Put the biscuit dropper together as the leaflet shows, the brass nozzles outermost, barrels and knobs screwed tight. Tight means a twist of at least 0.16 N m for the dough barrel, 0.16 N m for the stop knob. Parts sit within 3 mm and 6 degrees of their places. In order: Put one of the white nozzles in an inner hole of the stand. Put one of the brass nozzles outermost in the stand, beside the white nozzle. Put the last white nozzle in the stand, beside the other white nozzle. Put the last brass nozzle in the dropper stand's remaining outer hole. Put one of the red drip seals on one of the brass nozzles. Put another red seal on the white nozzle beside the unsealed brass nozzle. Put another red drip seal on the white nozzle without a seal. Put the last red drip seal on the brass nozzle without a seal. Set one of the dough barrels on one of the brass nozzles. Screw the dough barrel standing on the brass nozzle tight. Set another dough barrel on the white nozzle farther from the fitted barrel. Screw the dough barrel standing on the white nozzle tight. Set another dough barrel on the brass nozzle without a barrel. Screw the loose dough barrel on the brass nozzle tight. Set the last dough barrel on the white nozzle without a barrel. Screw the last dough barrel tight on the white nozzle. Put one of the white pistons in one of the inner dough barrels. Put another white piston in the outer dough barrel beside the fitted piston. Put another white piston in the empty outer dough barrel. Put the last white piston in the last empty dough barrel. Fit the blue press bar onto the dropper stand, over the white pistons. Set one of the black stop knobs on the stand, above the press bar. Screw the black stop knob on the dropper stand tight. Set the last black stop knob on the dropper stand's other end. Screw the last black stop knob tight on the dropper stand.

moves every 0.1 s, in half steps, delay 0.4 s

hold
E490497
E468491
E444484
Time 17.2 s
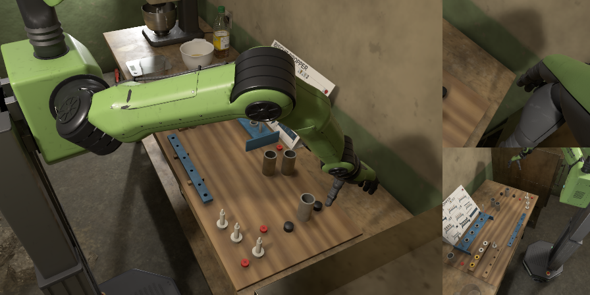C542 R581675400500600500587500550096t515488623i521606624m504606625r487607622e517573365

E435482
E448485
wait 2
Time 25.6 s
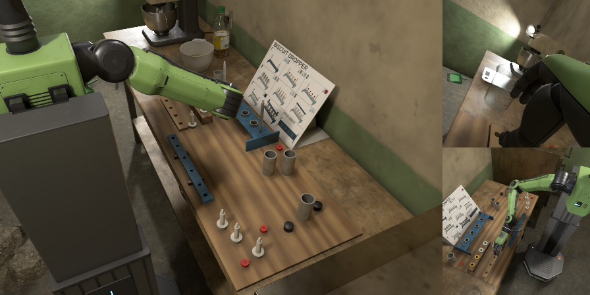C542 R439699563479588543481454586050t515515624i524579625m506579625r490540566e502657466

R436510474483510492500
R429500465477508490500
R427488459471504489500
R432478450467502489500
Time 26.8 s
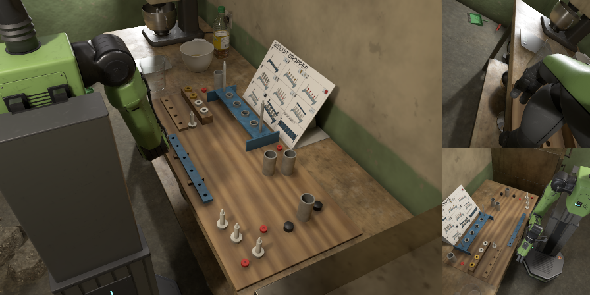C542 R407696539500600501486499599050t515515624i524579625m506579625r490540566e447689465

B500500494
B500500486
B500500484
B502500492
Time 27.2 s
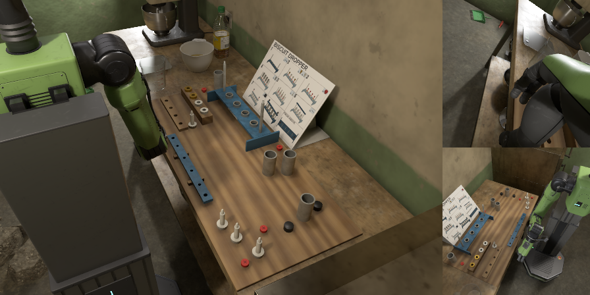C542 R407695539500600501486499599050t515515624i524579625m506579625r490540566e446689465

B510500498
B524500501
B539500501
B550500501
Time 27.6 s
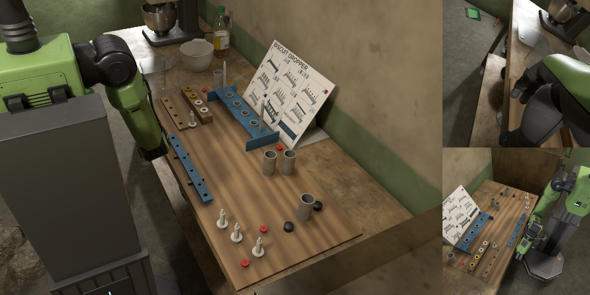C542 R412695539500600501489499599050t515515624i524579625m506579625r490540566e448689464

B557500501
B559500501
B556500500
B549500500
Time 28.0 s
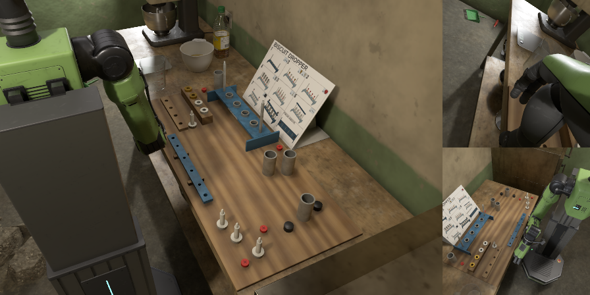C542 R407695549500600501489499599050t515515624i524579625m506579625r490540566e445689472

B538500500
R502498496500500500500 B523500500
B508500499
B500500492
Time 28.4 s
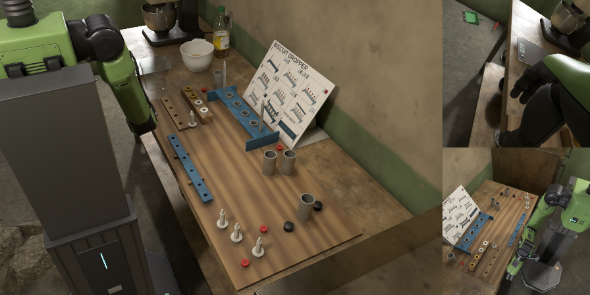C542 R396696575500600500489500599050t515515624i524579625m506579625r490540566e433689500

B499500481
B500500467
B500500456
R500502504 B500500446
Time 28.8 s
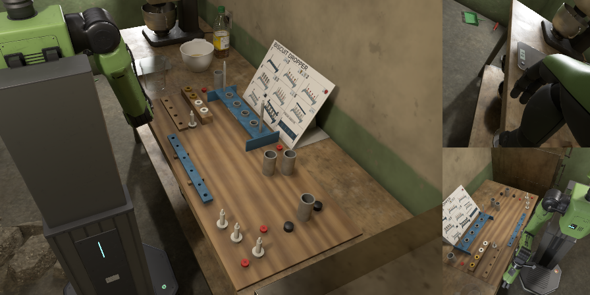C542 R394696581500600500489500599050t515515624i524579625m506579625r490540566e430689505

R502500498 B500500438
B500500431
B500500426
B500500423
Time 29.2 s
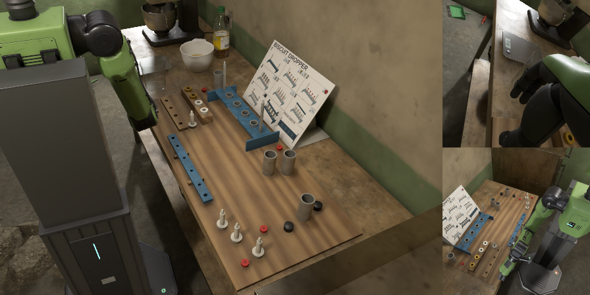C542 R407696579500600500500500600050t515515624i524579625m506579625r490540566e435689501

R500500502 B500500422
B500500423
B500500426
B500500430
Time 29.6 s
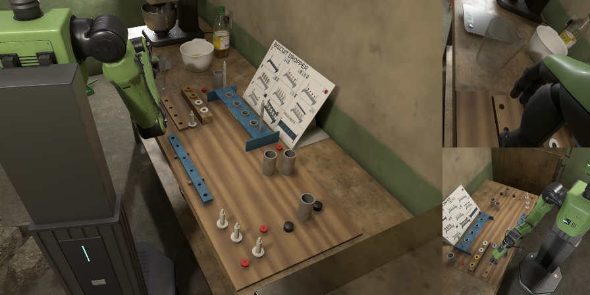C542 R437696570500600500523500597050t515515624i524579625m506579625r490540566e445689487

B500500437
B500500446
B500500456
R498500501 B500500467
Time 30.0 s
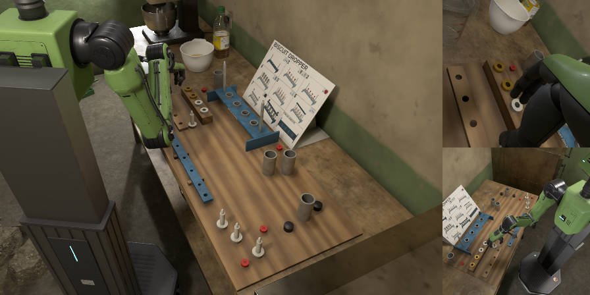C542 R461696556500600500545500590050t515515624i524579625m506579625r490540566e451689473

B500500479
B500500490
R500500503
hold
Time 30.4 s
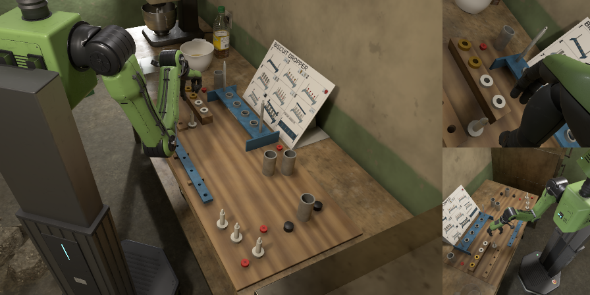C542 R474696546500600500556500583050t515515624i524579625m506579625r490540566e453689466

hold
hold
R510510515
R519520534
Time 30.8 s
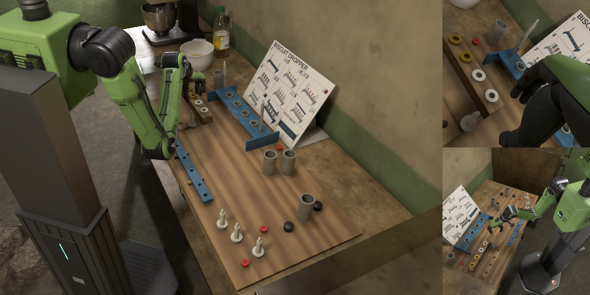C542 R476696544500600500558500582050t515515624i524579625m506579625r490540566e454689463

R527528550
R534534560
R536534558
R533532555
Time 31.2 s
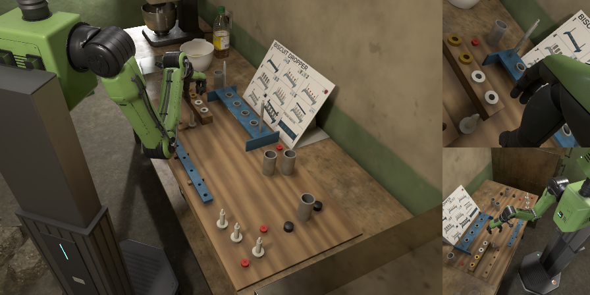C542 R477697546500600500558500582050t515515624i524579625m506579625r490540566e454689464

R528528549
R525522539
R515512522500502500500
hold
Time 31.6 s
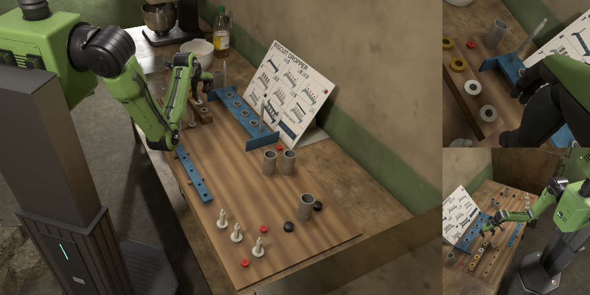C542 R485705559500600500558500582050t515515624i524579625m506579625r490540566e456687474

hold
R500500497502500499500
R500500500
hold
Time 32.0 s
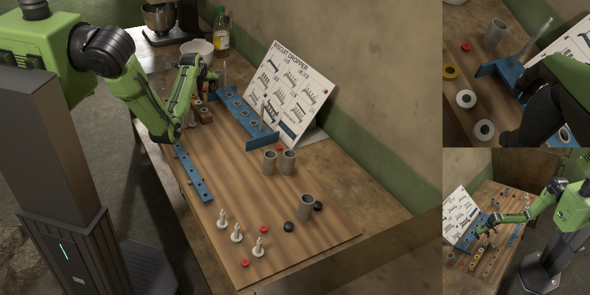C542 R488708565500600499558501581050t515515624i524579625m506579625r490540566e457685478

hold
hold
R494516499500498500500
R489536499500494500500
R486550498500492500500
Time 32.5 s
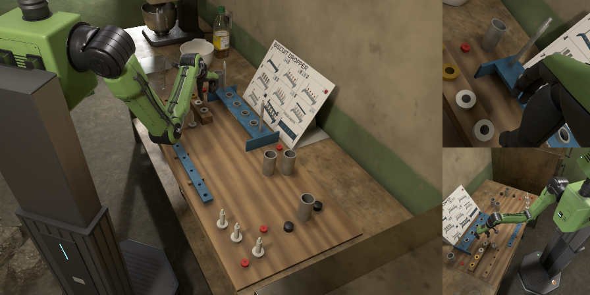C542 R488708565500600500558500581050t515515624i524579625m506579625r490540566e457686478

R486554498500492500500
R489552499500494500500
R493548498500496500500
R497540500
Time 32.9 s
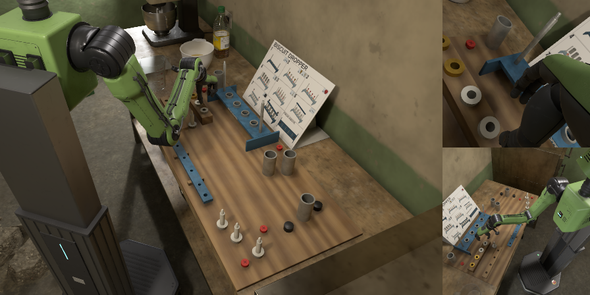C542 R487715565500600500555500583050t515515624i524579625m506579625r490540566e455687476

R498530501
R498518501
hold
hold
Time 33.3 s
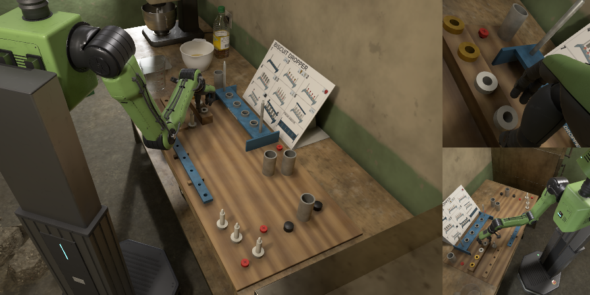C542 R485724564500600500553500585050t515515624i524579625m506579625r490540566e453688474

R500498500500500500500
hold
R500500500
Rt500509500i500492500m500491500
Rt500513500i500488500m500488500
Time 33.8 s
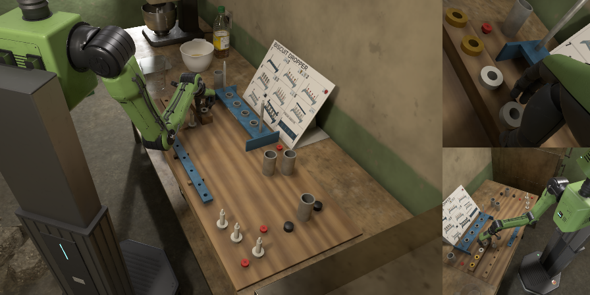C542 R485727565500600500552500585050t515515624i524579625m506579625r490540566e452688473

Rt500508500i500492500m500492500
Rt500501500i500502500m500499499r500500499
Rt501501499i499503500m500498498r500500498
Rt501503499r500500497
R499488498t500501500m500498499r500500497
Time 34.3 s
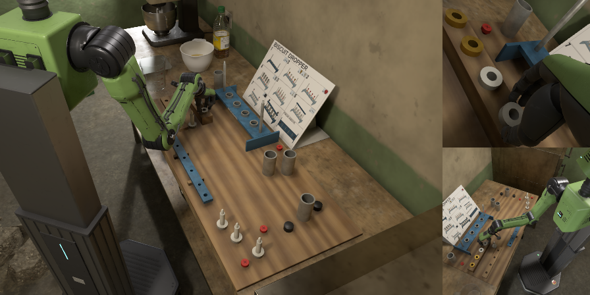C542 R485727565500600500552500585033t515524624i524570625m506574627r490540566e452688474

R500466500t500505499i500495499m500495499
R504444502500504500500t500506499m500494499r500501498
R512428503500508500500t500507498i500495499m500494499r500501498
R537428509500514500500t499498501i501498501m500498501r500500504
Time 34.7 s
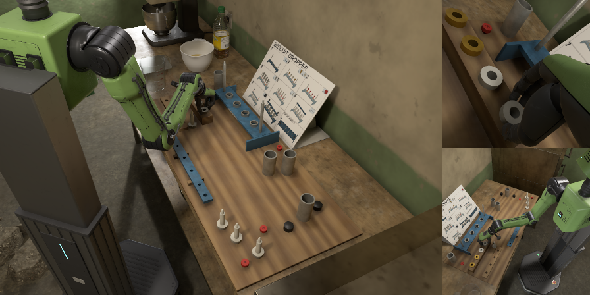C542 R485726564500600500552500585032t516525624i523573625m506573625r490540563e452688473

R570438514500524500500t500498501i500501501m500501501
R590452518500530500500t500506499i500497499m500497499r500500502
R596468518500528500500t500499500i500499500m500499500r500500501
R589480516500524500500t500505499i500496499m500497499r500500499
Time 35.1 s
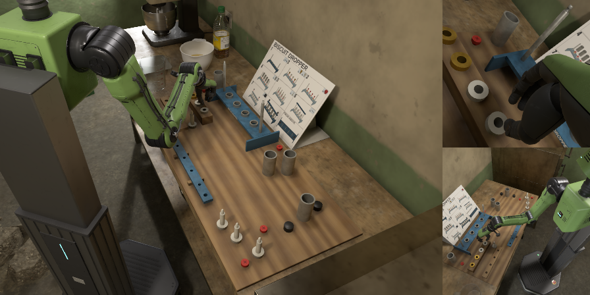C542 R489713565500600500558500582021t515531623i523567625m506566624r490541562e456686477

R580488514500522500500t500497501i500502501m500502501r500500501
R569498509500516500500t500504500i500499500m500499500r500500499
R556510509502512499500t500495501i500501500m500501501r500500501
R539520505502506499500t500495501
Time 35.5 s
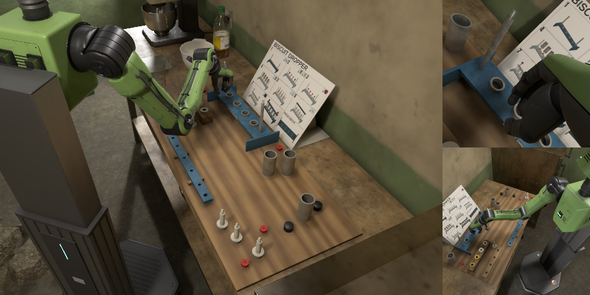C542 R506706569500600500572500570019t515532623i523566625m506565624r490540565e466681483

R520526502i500501501
R506522498
hold
R499502498
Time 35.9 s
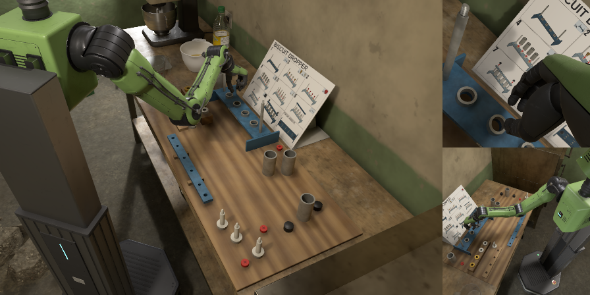C542 R520707571500600500579500561021t515529624i523566625m506566625r490540565e474674489

hold
hold
R479502496500496500500t500492500i500508499m500509500
R455504492500490500500t500487500i500513499m500514500
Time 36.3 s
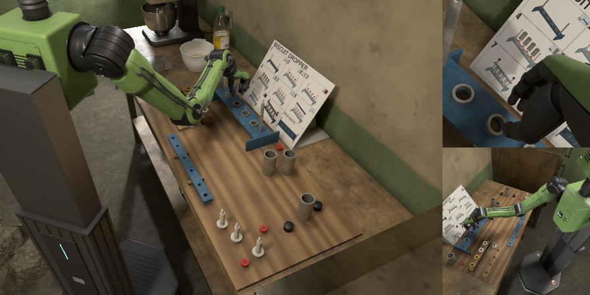C542 R520710571500600500579500561024t515527624i523567626m506566625r490540566e473675488

R432508488500484500500i500511500
R416510485500478500500
R407516482498474501500
R405520483498472501500
R411528484500474500500
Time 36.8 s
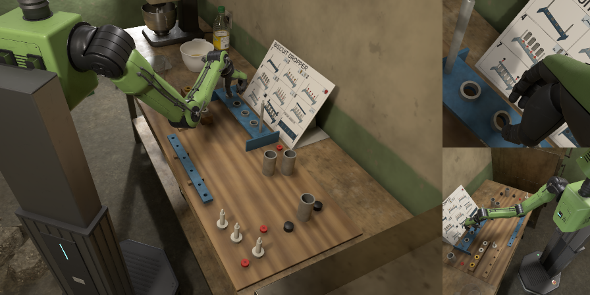C542 R514711570500600500576500565043t515518624i523576625m506577625r490540566e470678485

R423534487500476500500
R445542492498482501500
R469546496498490501500
R486546498500494500500
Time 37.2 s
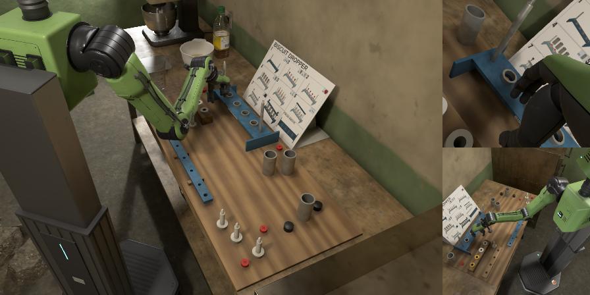C542 R495714566500600500562500578050t515514624i523579626m506580625r490540566e459685477

R496538501
R498522501
hold
hold
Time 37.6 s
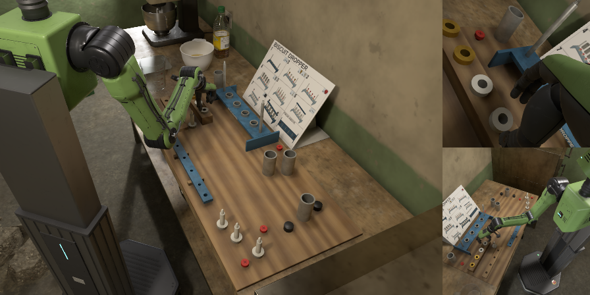C542 R486722564500600500553500585050t515514624i523579626m506580625r490540566e453688474

hold
R498500501500500500500t500503500i500499500m500499500
Rt500508500i500496500m500497500r500500499
Ri500492500m500493500r500500501
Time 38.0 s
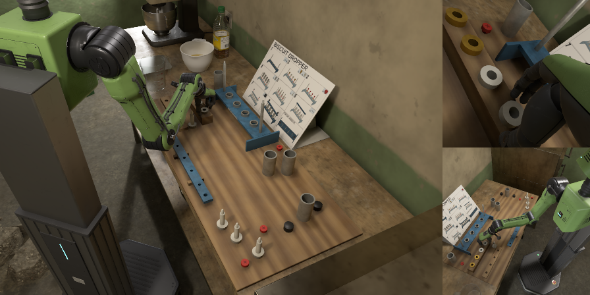C542 R485727564500600500552500585050t515514624i523579626m506580625r490540566e452688473

R501500502t500510500i500488500m500488500
Rt500503500i500494500r500500501
Rt500503500i500495500m500495500
Rt500503499i500497499m500500499r500500499
Rt501511497i500494498m500497498r500500497
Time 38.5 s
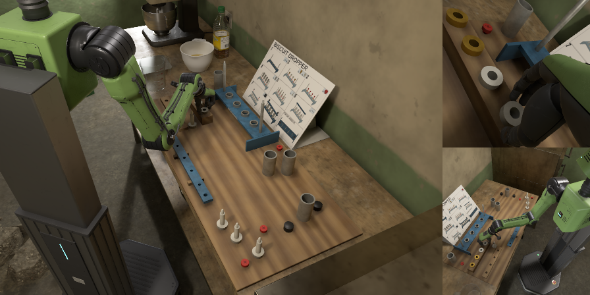C542 R485727564500600500552500585038t515521624i523574626m506575625r490540566e452688473

Rt501517496i499492498m500494498
Ri499492498r500500497
Ri499491498m500493498r500500497
Rt502515496i498490498m500492498r500500497
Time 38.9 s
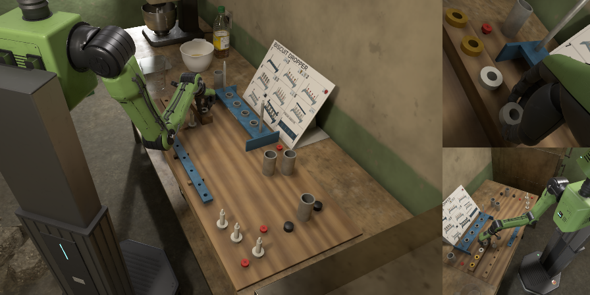C542 R485727565500600500552500585029t515525624i524568625m506569625r490541565e452688474

Rr500500497
Rr500500497
Rt501514497i499491498m500494498
R500494500t501513497r500501497
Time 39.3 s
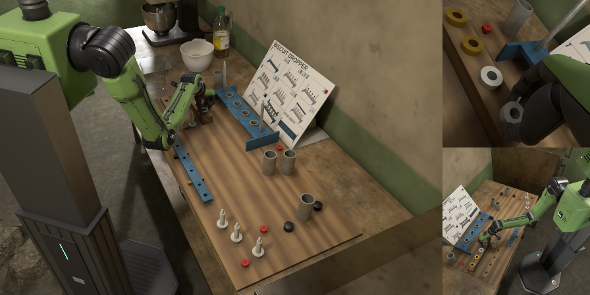C542 R485727565500600500552500585027t515526624i524568625m506568625r490541561e452688473

R500484500i499492498
R500472500500502500500t501513497m500495498
R500466500t501512497i499493498r499501499
R498458501500502500500t501511497
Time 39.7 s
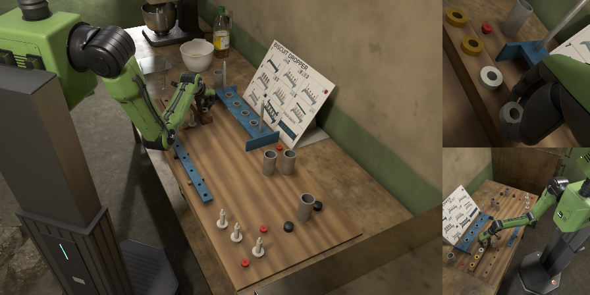C542 R485727565500600500552500585027t515526624i524568626m506568625r490541558e452688474

R498458501r500501499
R500474500t501512497
Rt501514497
R500498500t501515496i498492498m500494498
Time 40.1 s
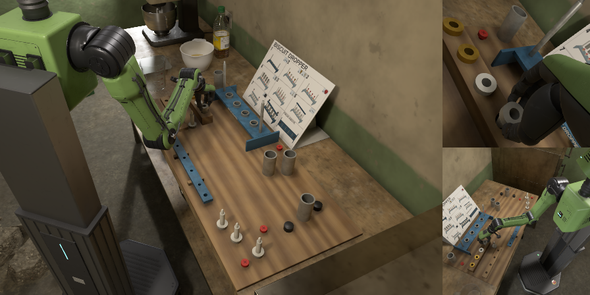C542 R485721565500600500553500585027t515525624i524568625m506568625r490542556e453688474

hold
R503498500500502500500
R518492504500506500500i499492498
R539482507500512500500
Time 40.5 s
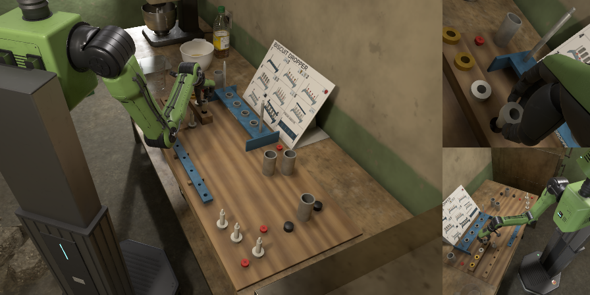C542 R485716565500600500553500585027t515525624i524567625m506568625r490543555e453687475

R560474511500520500500
R572470514500524500500
R582468517500526500500
R584470515500526500500
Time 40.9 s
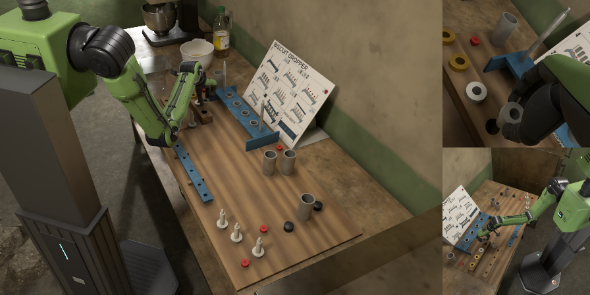C542 R488715565500600500556500583027t515526624i524568625m506568625r490543555e455687476

R580474514500524500500
R573482511500520500500
R561494510500514500500
R549506507500510500500
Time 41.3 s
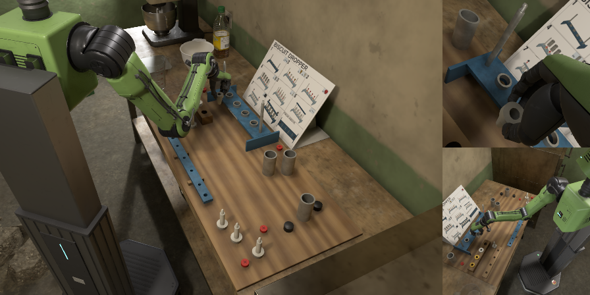C542 R503709568500600500570500572027t515526624i524568625m506568625r490543555e464682482

R530516502
R511522501
R502518499
hold
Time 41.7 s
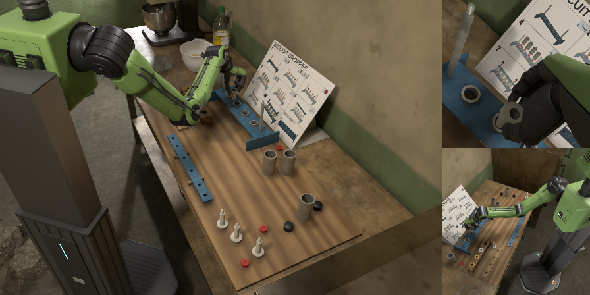C542 R519707571499600499579501561027t515526624i524568625m506568625r490543555e473674489

hold
hold
R500504500502500499500
R499508498
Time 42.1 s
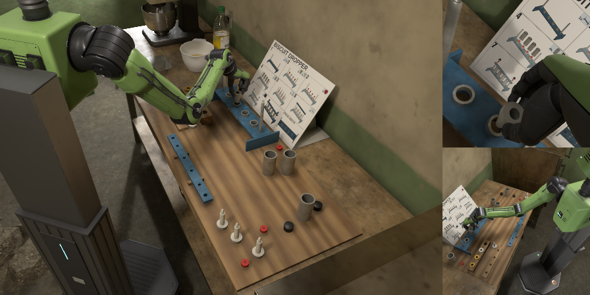C542 R520710572499600500580501561027t515526624i524568625m506568625r490543555e473674489

R499516498
R500522500500498500500
R500522500
R500516500
R500514500500498500500
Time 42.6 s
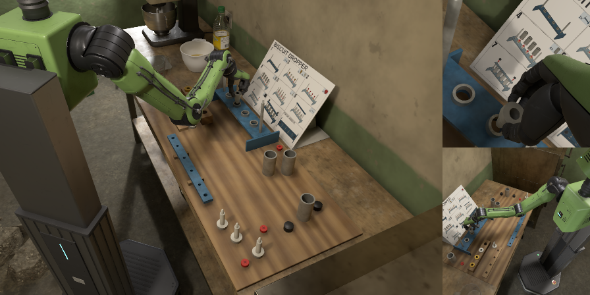C542 R520711571500600501579500561027t515526624i524568625m506568625r490543555e473675488

R498514501
R500516500
R500516500
R500514500502498499500
